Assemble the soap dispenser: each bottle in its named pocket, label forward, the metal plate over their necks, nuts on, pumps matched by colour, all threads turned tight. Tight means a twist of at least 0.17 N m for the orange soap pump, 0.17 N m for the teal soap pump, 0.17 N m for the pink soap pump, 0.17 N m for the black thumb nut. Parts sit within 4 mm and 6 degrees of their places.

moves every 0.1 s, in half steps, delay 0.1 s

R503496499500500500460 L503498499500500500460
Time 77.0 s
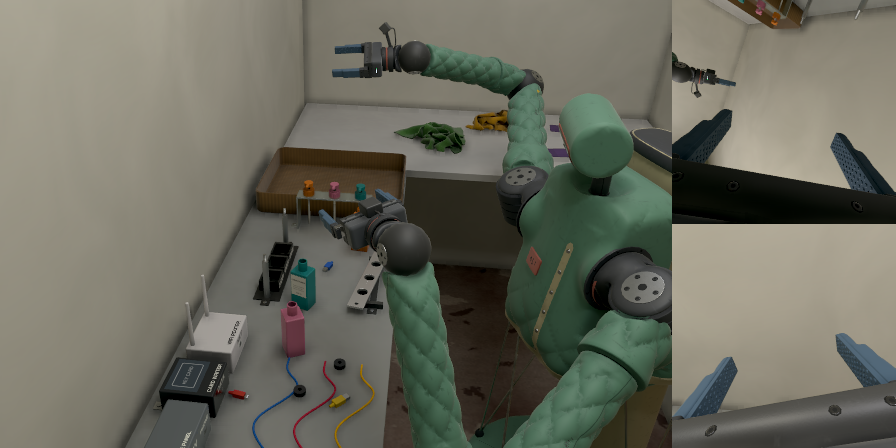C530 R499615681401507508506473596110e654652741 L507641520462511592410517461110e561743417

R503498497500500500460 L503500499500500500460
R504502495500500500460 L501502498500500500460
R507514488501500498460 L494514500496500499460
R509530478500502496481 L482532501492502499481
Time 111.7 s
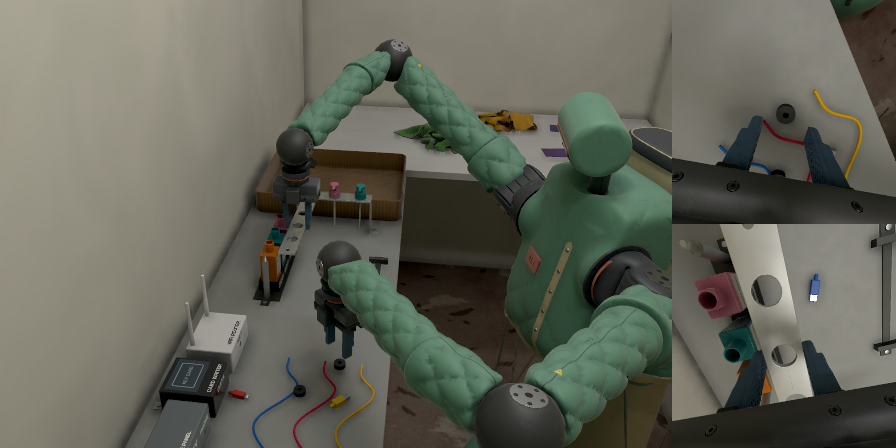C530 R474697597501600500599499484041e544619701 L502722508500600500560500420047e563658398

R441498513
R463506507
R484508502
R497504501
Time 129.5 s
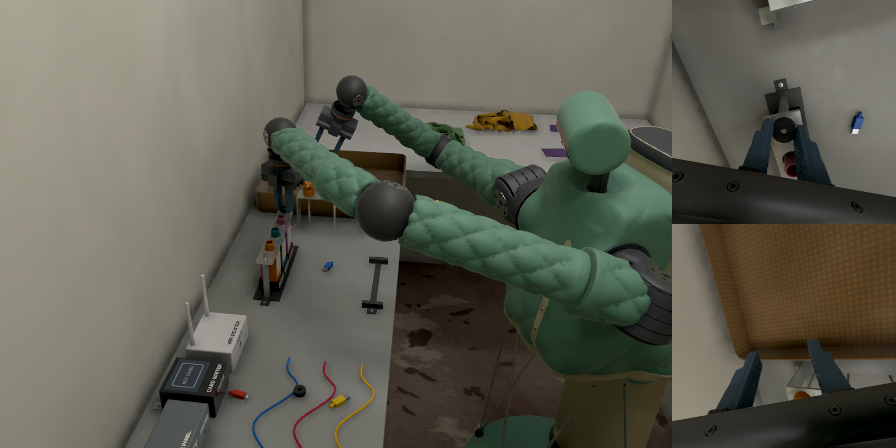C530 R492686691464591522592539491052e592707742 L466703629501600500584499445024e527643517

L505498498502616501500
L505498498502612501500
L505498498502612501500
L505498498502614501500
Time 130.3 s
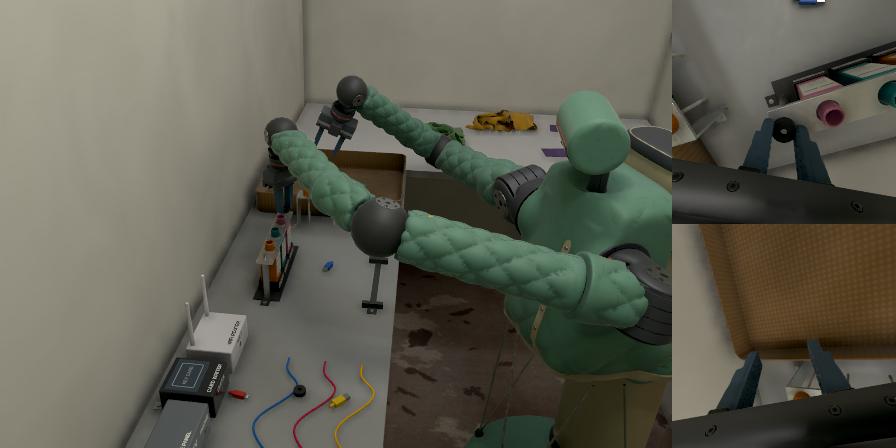C530 R492686691464591522592539491052e592707742 L466703629500600500429500429024e524652516

L504498495501612498500
L504498495501612498500
L504498495501610498500
L503498497501610498500
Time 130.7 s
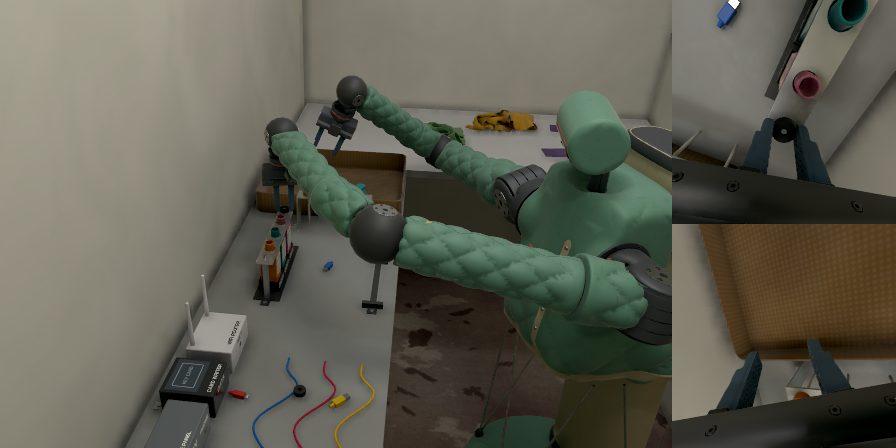C530 R492686691464591522592539491052e592707742 L466703629500600500400500502024e524655515

L503498497498612499500
L503498497498610499500
L503498497498608499500
L501498496498608499500
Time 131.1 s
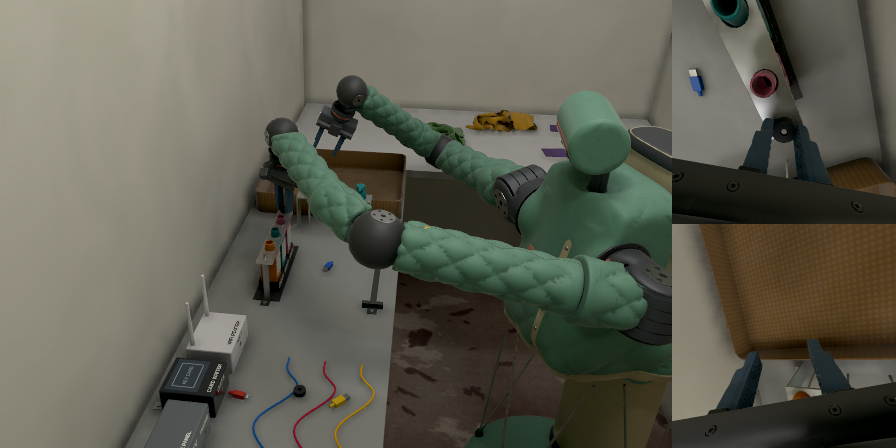C530 R492686691464591522592539491052e592707742 L466703629500600500433499575024e523658515

L501498496498612499500
L501498496498608499500
L501498496498602499500
L501498496500586500500
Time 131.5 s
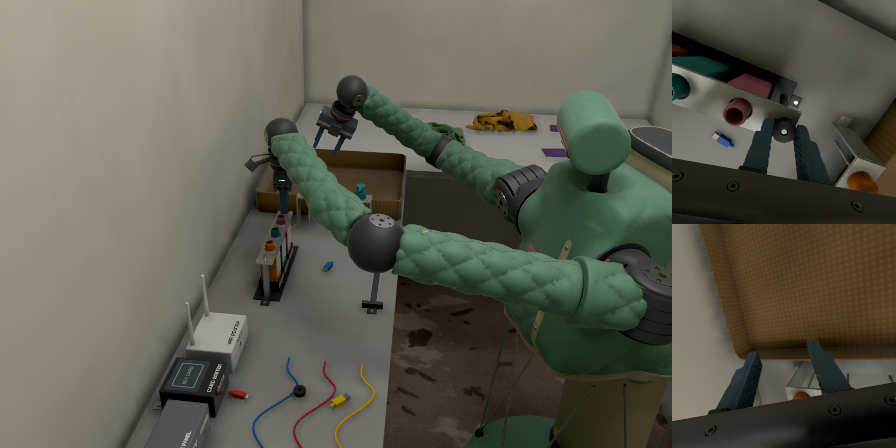C530 R492686691464591522592539491052e592707742 L466703629500600501508499600024e523660515

L501498496500564500500
L503498497499534502500
hold
L503498499500502500500
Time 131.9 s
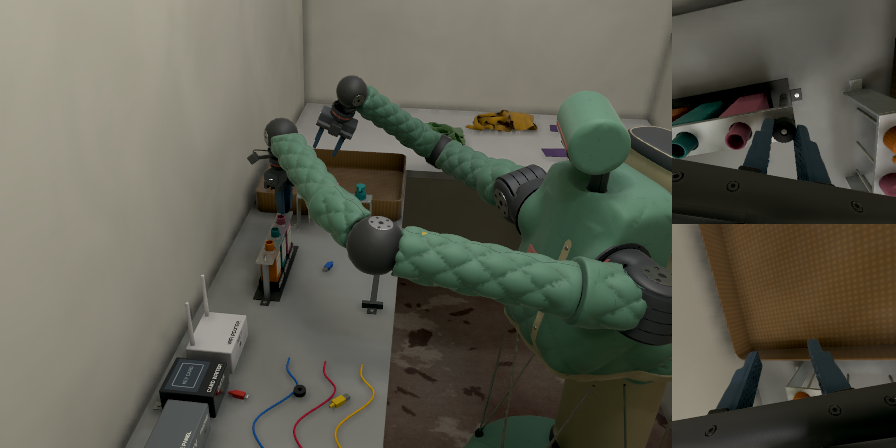C530 R492686691464591522592539491052e592707742 L466703629500600500552499585024e522661515

hold
hold
hold
L501498496500494500512
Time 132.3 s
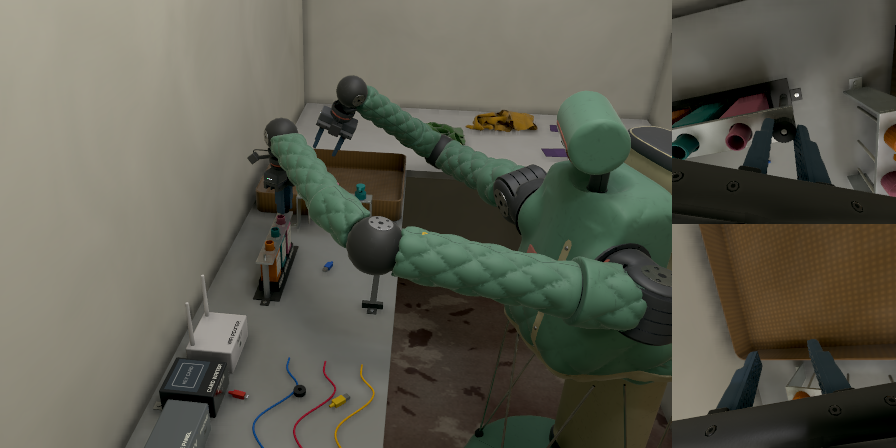C530 R492686691464591522592539491052e592707742 L466703629500600500554499584024e522661515

L501498496500474500500
L503498497500450500500e503494519
L503498499500422500500
L503496499500402500500e504488521
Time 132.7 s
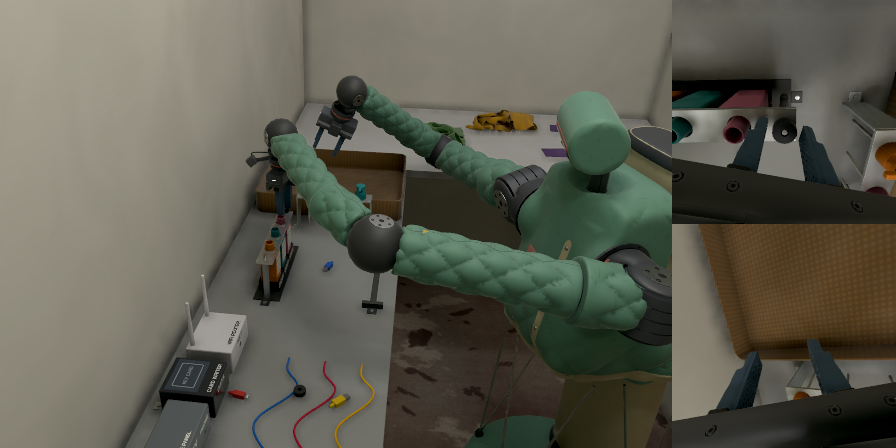C530 R492686691464591522592539491052e592707742 L466704629501600500531500595036e523660515

L503494499500390500500
L503496497500392500500
L503496497500392500500
L503496499500392500500
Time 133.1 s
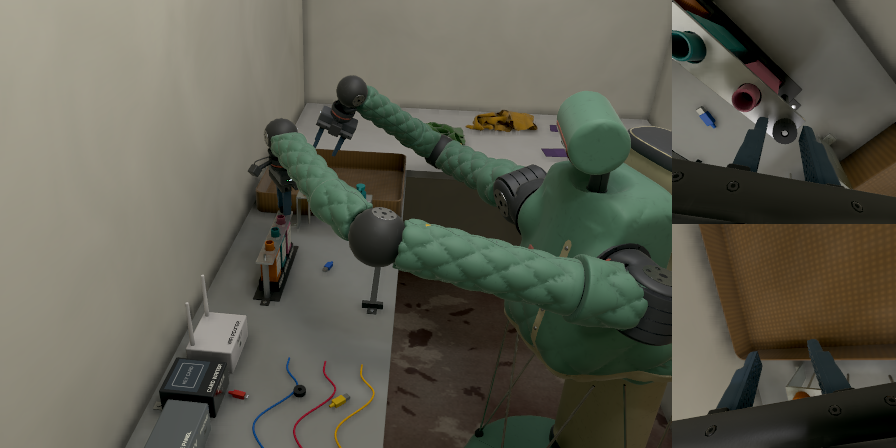C530 R492686691464591522592539491052e592708742 L466704629500600500453500588036e523656515

L503496499500392500500
L503496499500390500500
L503496499500392500500
L503496499500392500500
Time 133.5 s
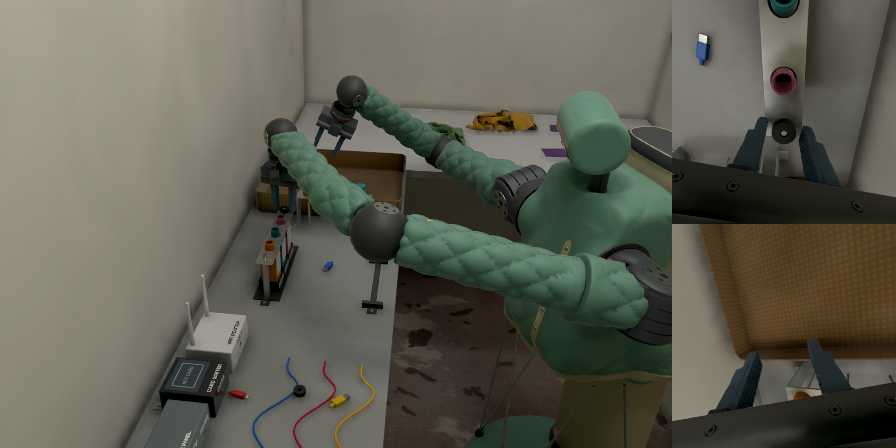C530 R492686691464591522592539491052e592707742 L466704629500600500404500527036e524653515

L503496497500390500500
L503496497500392500500
L503498499500390500500
L503498499500388500500
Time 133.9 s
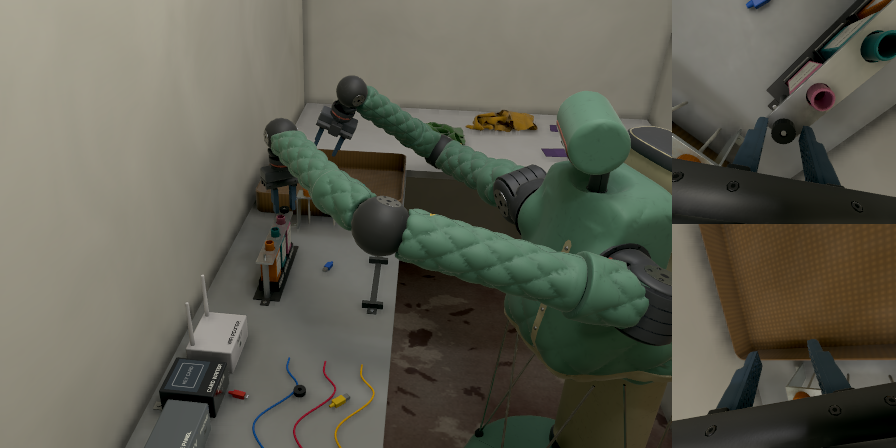C530 R492686691464591522592539491052e592707742 L466704629500600500414501449036e525650516

L503496499500388500500
L503494499500388500500e507486525
L503496497498386499500
L503496497498384499500
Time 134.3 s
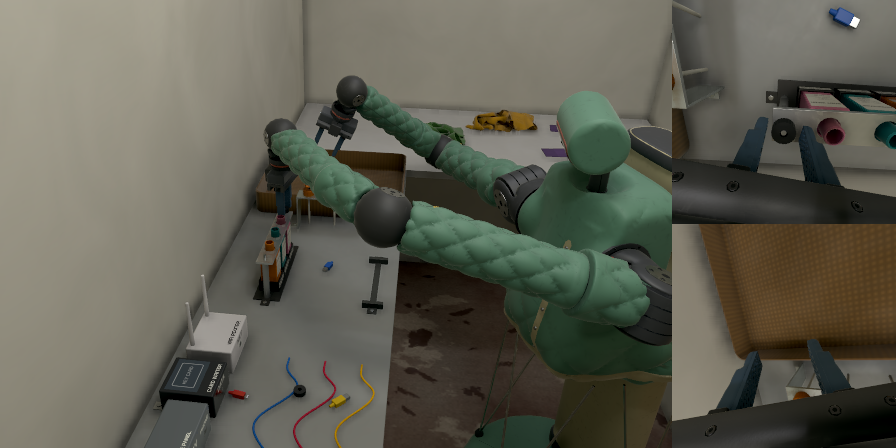C530 R492686691464591522592539491052e592707742 L466704629501600500480500402036e526646516

L503498499500384500500
L503496499499386502500
L503496499499384502500
L503496499500386500500
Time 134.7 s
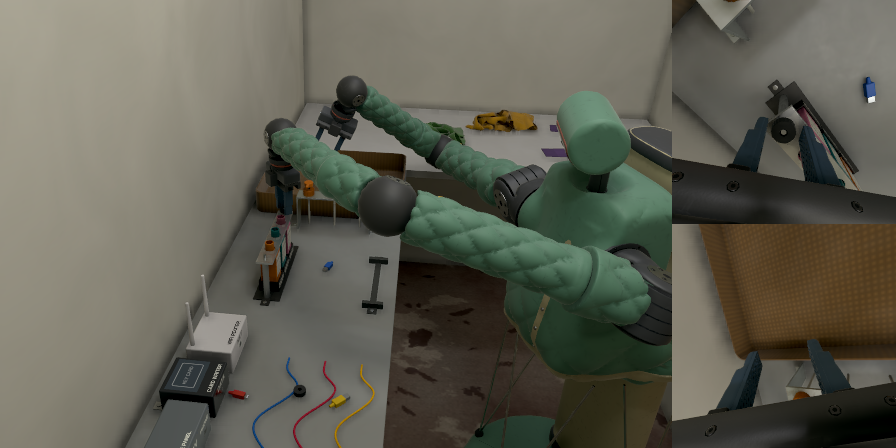C530 R492686691464591522592539491052e592707742 L466704629500600500562500421036e528640518

L503496499500386500500
L503496497500394500500
L503496497500416500500
L503496499500450500464
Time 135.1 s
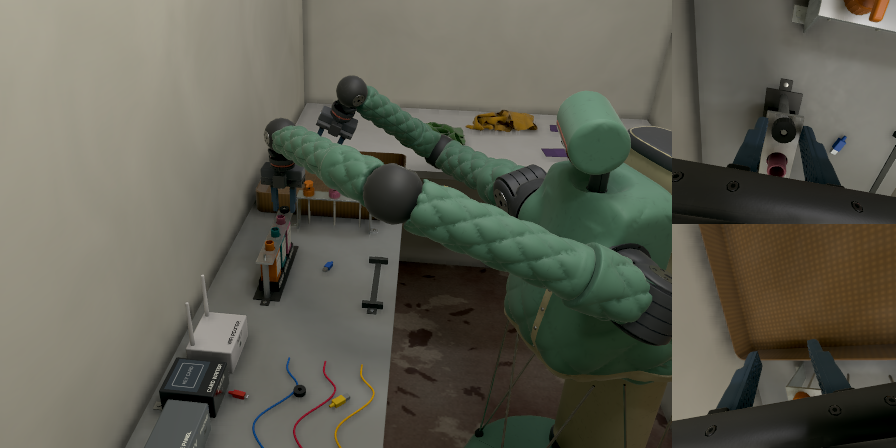C530 R492686691464591522592539491052e592707742 L466704629500600500599500489036e530634520

L503496499500504500500
L503496497500552500500
L503498497500588500500
L503498499500608500500
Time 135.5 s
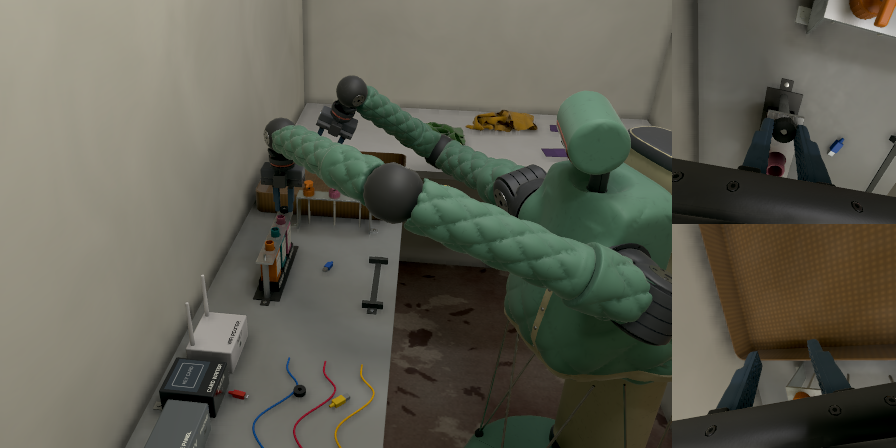C530 R492686691464591522592539491052e592707742 L466703629500600500597500477024e531634520

L503498497500612500500
L503498497502616501500
L503498497501618498500
L503498497501616498500
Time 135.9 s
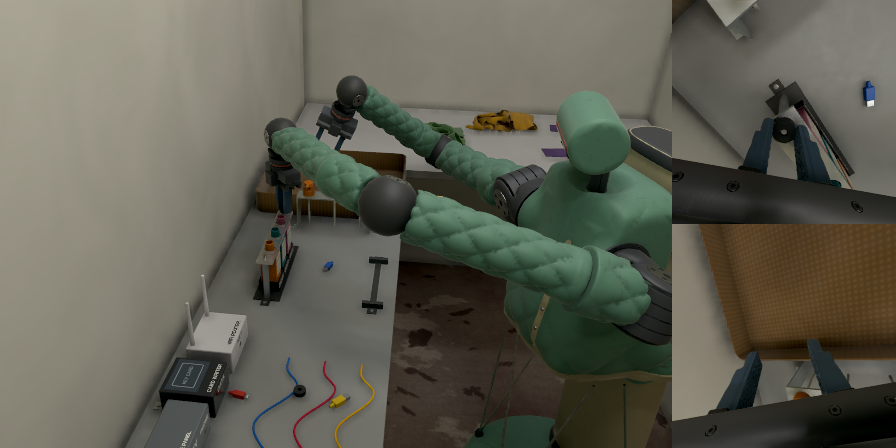C530 R492686691464591522592539491052e592707742 L466704629500600500548500412024e528640518

L505498498501616498500
L505498498501616498500
L503498497501616498500
L503498497501616498500
